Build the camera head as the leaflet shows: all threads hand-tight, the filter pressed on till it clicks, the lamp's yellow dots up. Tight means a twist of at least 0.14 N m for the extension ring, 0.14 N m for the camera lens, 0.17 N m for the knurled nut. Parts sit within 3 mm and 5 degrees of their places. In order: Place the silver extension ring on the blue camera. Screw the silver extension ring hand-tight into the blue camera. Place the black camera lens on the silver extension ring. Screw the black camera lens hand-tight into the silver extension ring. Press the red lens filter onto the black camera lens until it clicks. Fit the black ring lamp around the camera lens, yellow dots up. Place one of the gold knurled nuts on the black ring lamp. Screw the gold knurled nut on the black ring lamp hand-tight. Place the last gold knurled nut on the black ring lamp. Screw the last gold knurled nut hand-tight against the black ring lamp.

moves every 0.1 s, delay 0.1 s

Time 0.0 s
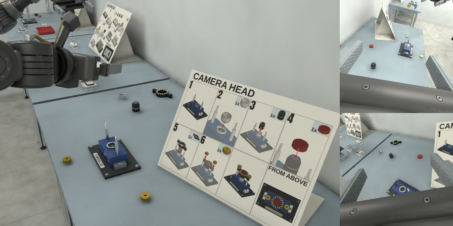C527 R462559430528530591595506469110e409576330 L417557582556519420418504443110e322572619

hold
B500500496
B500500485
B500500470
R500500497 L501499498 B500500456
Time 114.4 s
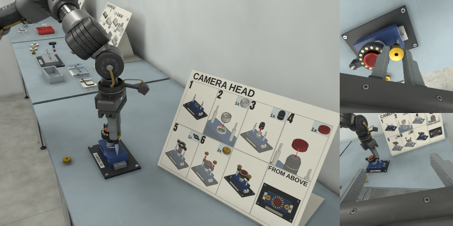C527 R427559358570530565566506426110e331576298 L466620453500600501474500403024e423532496

L501499500499559499500e501499501
L500499500500559499500e500498501
L500499500500559500500e499499500
L500500500500556500500
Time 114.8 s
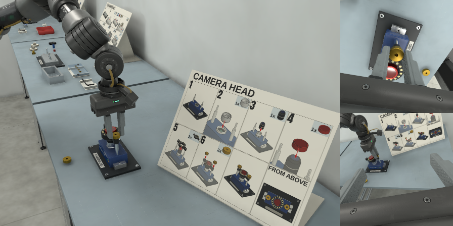C527 R427559357570530565566506426110e331576298 L466620452500600500409500458024e423531497

L500500501500536500500e499498500
L500500501500514500500
hold
hold
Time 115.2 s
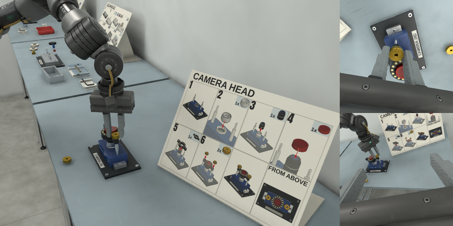C527 R427559357570530565566506426110e331576298 L466620452500600500401500510024e423531497

L500500500500511500500e501502500
L500500500500521500500
L500500500500516500500
L500500501500506500500
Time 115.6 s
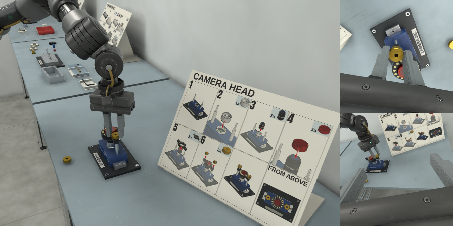C527 R427559358570530565566506426110e331576298 L466620452500600500403500525024e423531497

hold
hold
L500500500500511500500e500501500
L500500500500520500500e501503500
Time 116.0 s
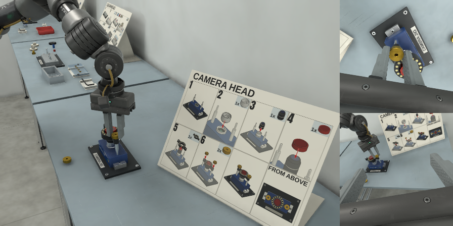C527 R427559357570530565566506426110e331576298 L466620452500600500405500531024e423530497

L500500500500516500500
hold
hold
L500500500500501500515
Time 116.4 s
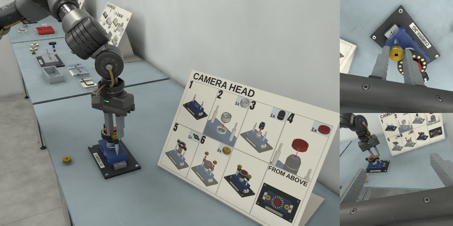C527 R427559358570530565566506426110e331576298 L466620452500600500412500548024e423531497

L500500500500501500508
hold
hold
L500498500500498500500
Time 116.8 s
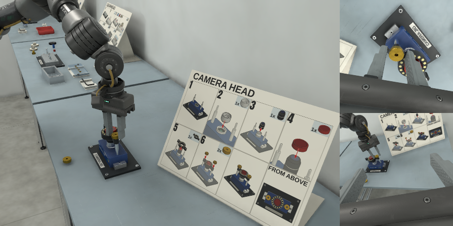C527 R427559358570530565566506426110e331576298 L466620452500600500413500549032e423531497

L500489500500491500500
L497482501499483500517
L481485505491477500500e509498548
L464493509483476499500e515507586
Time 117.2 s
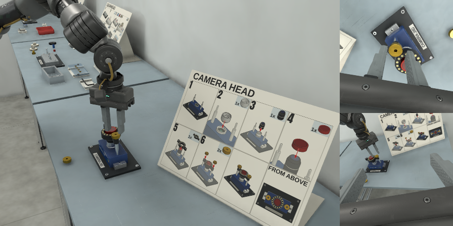C527 R427559357570530565566506426110e331576298 L465615452500600498406501533032e422529498

L453500514476477498500e514527604
L448506515473479498500e506540601
L446512514472480500500e497546591
L446515511472482502500e489546579
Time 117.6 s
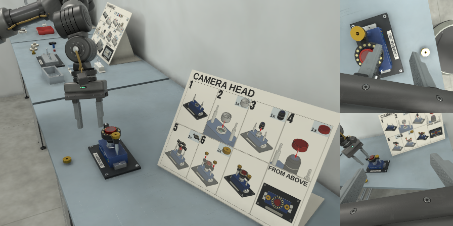C527 R427559358570530565567506426110e331576298 L445616458509593466400509499049e427538536

L452522509475485503500
L463528509480489503500
L477532506488493502500
L488530503494497502500
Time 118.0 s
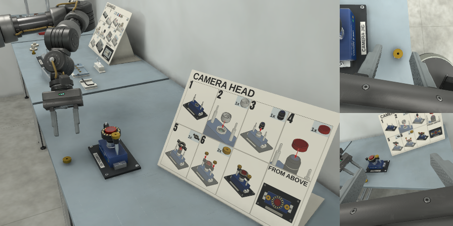C527 R427559358570530565567506426110e330576298 L427626462516578440403502476049e423558563

L496518500498499501500
L499507500
L499501500
hold
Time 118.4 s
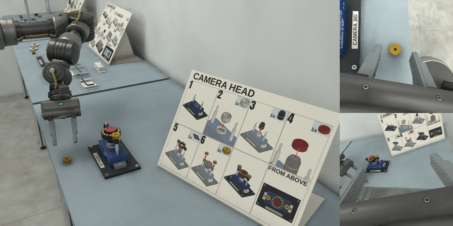C527 R427559357570530565566506426110e331576298 L426633462517577438403500474049e421568566

L500501500
L501508494
L502516488
L503519487
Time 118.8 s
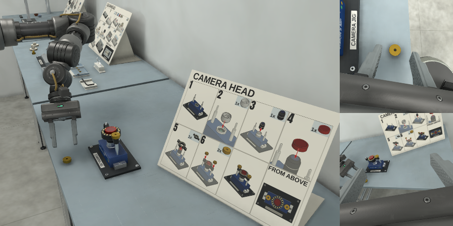C527 R427559358570530565566506426110e331576298 L426635460516577438403500475049e422569565

L503518490
L502516493e503510493
L501513496500500500460
L501508497500500500460
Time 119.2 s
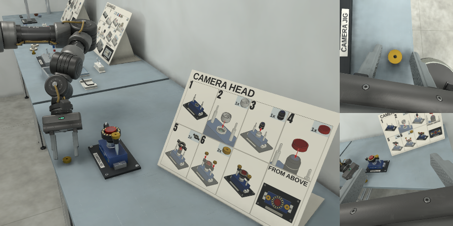C527 R427559358570530565566506426110e331576298 L427642456516577438403500475049e424575560

L500504499500500500460
L500501500499500500470
hold
hold
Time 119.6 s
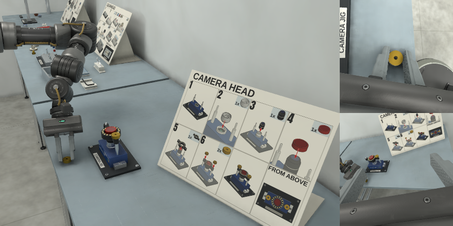C527 R427559357570530565566506426110e331576298 L427644456516576437403500475024e424577560

hold
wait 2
L502486501501498500500
L507471504501494500500
L521462510502483501500
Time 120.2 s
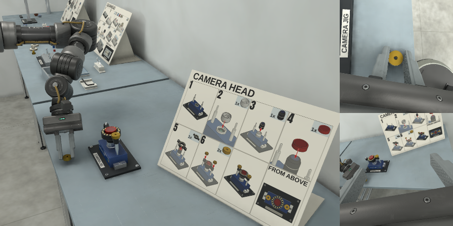C527 R427559358570530565566506426110e331576298 L428640456518577438404500472024e424575560

L533461516503471501500
L541461521503464501500
L545463523501460500500e503446477
L543467522500462498500
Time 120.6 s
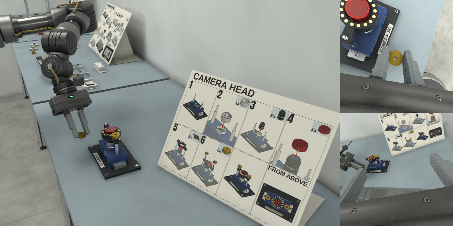C527 R427559358570530565566506426110e331576298 L442624464539579453424499435024e425557557

L538473521499466497500
L529486516499474497500
L520498511499482498500
L511502506500491499500
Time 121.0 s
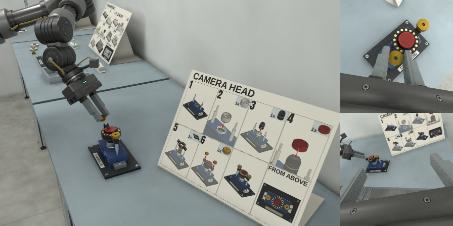C527 R427559357570530565566506426110e331576298 L456615471558577473458500409024e426542547

L504501502500497499500
hold
hold
L499501501
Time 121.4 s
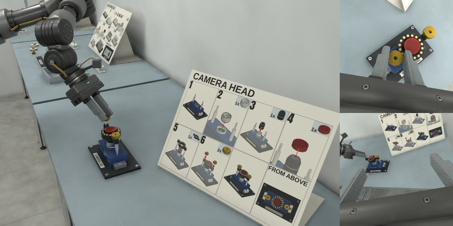C527 R427559358570530565566506426110e331576298 L458616472560576476463500407024e427542545

L499503501
L499505500
L499506500
L500505500
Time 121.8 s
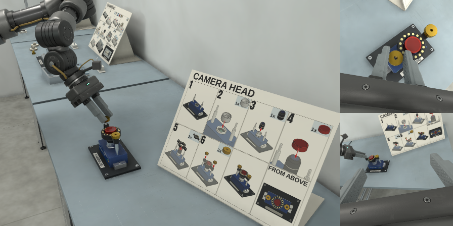C527 R427559358570530565566506426110e331576298 L457617472560576476463500407024e427543545

L500504500
hold
hold
L500501500500500501514
L500501500500500501508
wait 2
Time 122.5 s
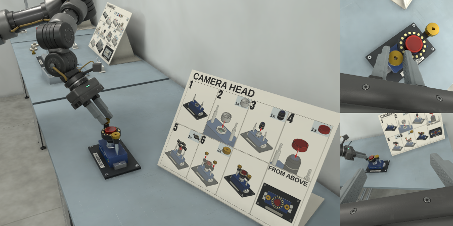C527 R427559358570530565566506426110e331576298 L457618472560576476463500407024e427544545

hold
hold
hold
hold
L499500501502500505500
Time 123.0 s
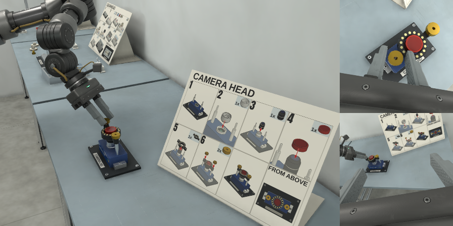C527 R427559358570530565566506426110e331576298 L458619472560576476463500407032e427544545

L499500501506500513500
L498500501509500522500e498481486
L497501501512500530500e498474475
L496501501513500534500e499475464
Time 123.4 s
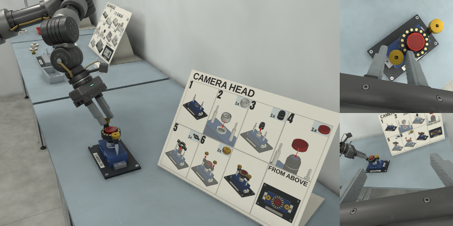C527 R427559358570530565566506426110e331576298 L457619473545587482463500407032e427541542

L495502501513500533500e500481454
L496501501508486525500e500487459
L498499500502463513500e500495479
L498499500500446504500e500498494
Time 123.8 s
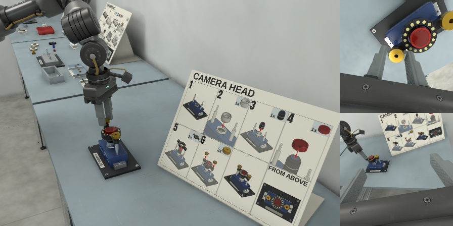C527 R427559357570530565566506425110e331576298 L456620473503600499470500405032e426532526

L498500501500440500500
L500500501500439500500e500500500
L500501501500439500500e500500499
L500500500500439500500e499497499
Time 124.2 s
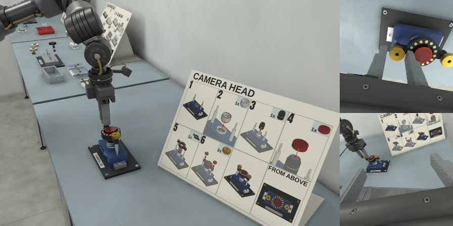C527 R427559358570530565566506426110e331576298 L455620473500600500551500414032e427532525

L499500500500440500500
L500500500500439500500e499498499
L500500501500439500500
L500499500500440500500e499498499
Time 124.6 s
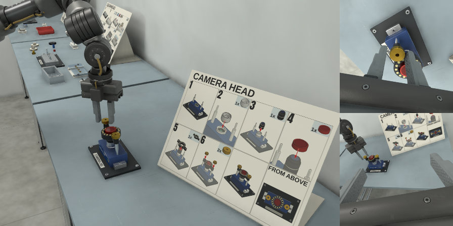C527 R427559358570530565566506426110e331576298 L455620473500600500599500487032e427532525

L500500500500439500500e500500499
L500500500500440500500e500499498
L500500500500439500500e501502500
L500500501500453500500
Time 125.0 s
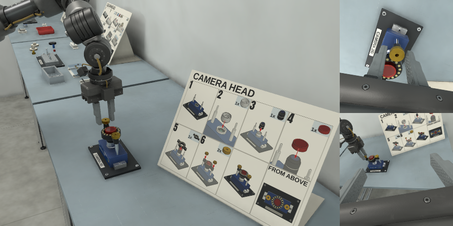C527 R427559357570530565566506426110e331576298 L455620473500600500573500568032e426532525

L500500501500476500500
L500500500
hold
hold
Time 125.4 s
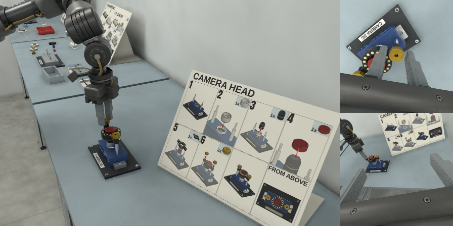C527 R427559358570530565566506426110e331576298 L455620473500600500537500593032e427533525

L500500500500503500468
L500500500500508501500
L500500500500527501500
L499500500499548500500e496489498
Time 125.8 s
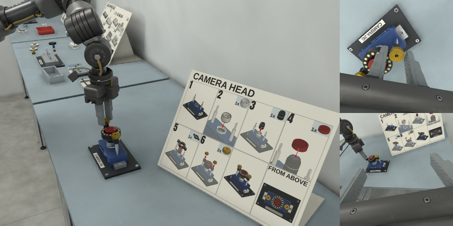C527 R427559358570530565566506426110e331576298 L455620473500600500542500591025e427533525

L499500500499557500500
L499500500500560500500
L499500500500560500500
L499499500500560500500e494487493
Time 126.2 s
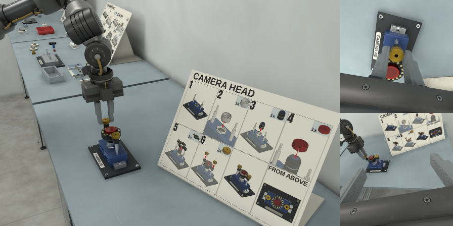C527 R427559358570530565566506426110e331576298 L455620473500600500593500536024e425529524

L499500500500559500500
L499500500500559500500
L499499500500559500500e498495497
L499499500500559500500e501501500
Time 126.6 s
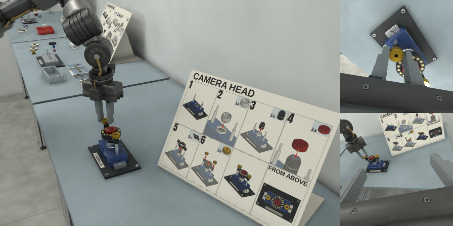C527 R427559358570530565566506426110e331576298 L456620473500600500587500450024e423524521

L499499500500559500500
L499499500500559500500e501502501
L499499500500560500500
L499499500500560500500e500500501
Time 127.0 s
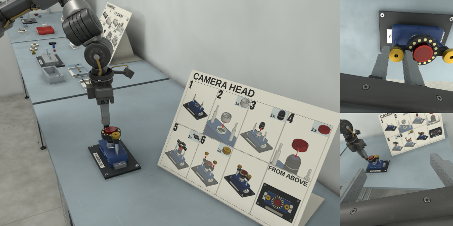C527 R427559358570530565566506426110e331576298 L456620473500600500518500402024e423524521

L499499500500559500500e500501501
L499499500500559500500
L499499500500559500500e500501502
L499499500500560500500
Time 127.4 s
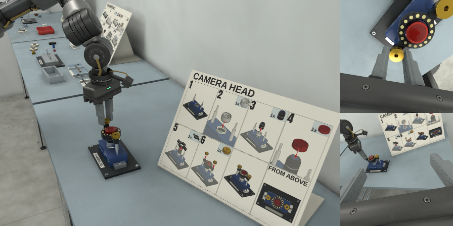C527 R427559358570530565566506426110e331576298 L456620473500600500436500423024e423524520

L499499500500560500500e501501502
L499500500500556500500
L499499500500535501500
hold
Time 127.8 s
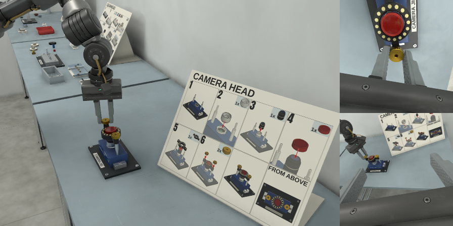C527 R427559358570530565566506426110e331576298 L455620473500600500400500498024e423524521

L499499500500502500500
hold
hold
L499499500500497500514
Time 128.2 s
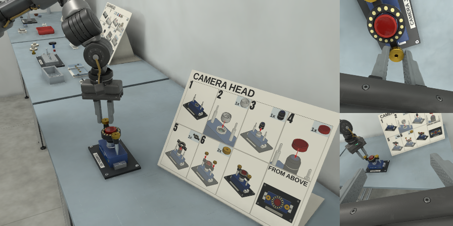C527 R427559358570530565566506426110e331576298 L455620473500600500400500510024e423523520

L500499500500492500508
L500499500500473500500
L500500501500453500500
L500501501500444500500
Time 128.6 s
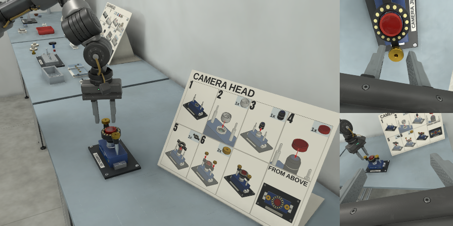C527 R427559357570530565566506426110e331576298 L455619473500600500401500483032e423524521

L500500501500442500500
L500500500500443500500
L500499500500443500500
L500500500500442500500
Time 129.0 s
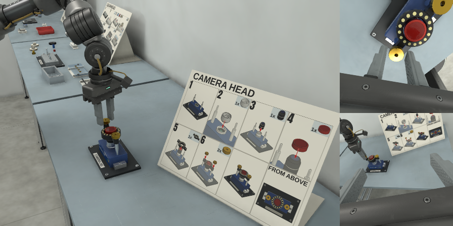C527 R427559358570530565566506426110e331576298 L455620473500600500448500415032e426530524

L500500500500442500500e500501501
L500501500500442500500
L499499500500443500500e499497499
L499500500500443500500
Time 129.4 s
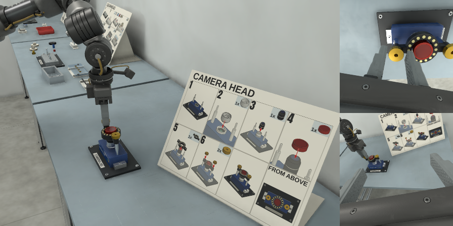C527 R427559358570530565566506426110e331576298 L455620473500600500531500405032e427532525

L500499500500442500500e499496498
L500501501500441500500
L500500501500443500500e500500499
L500500500500442500500e500500499
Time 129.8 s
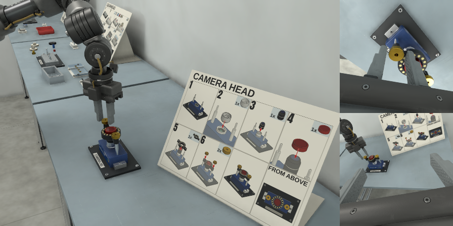C527 R427559358570530565566506426110e331576298 L455620473500600500592500461032e427532525

L500499500500443500500e499497498
L499500500500442500500e500500500
L499500500500442500500e500501501
L500500500500442500500e500500500
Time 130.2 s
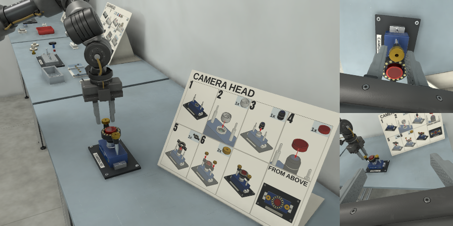C527 R427559357570530565566506426110e331576298 L455620473500600500590500543032e426532524

L500500501500446500468
L500500500500468500500
L500500500500495500500
L500500500499525500500e497492498
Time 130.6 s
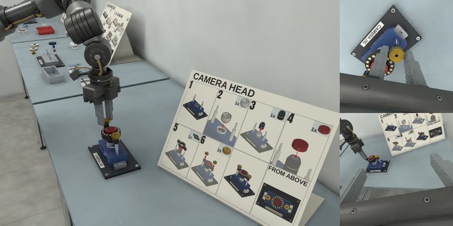C527 R427559358570530565566506426110e331576298 L455620473500600500551499586024e427533525

L500500500499548500500
L500500500500558500500
L500500500501560500500
L500500500500559500500e495487493
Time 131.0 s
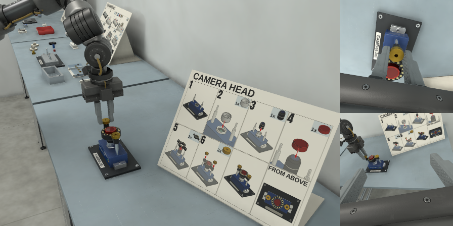C527 R427559358570530565566506426110e331576298 L455620473500600500594500535024e426530524

L500500500500560500500
L499500500500560500500
L499500500500560500500e498496497
L499500500500559500500
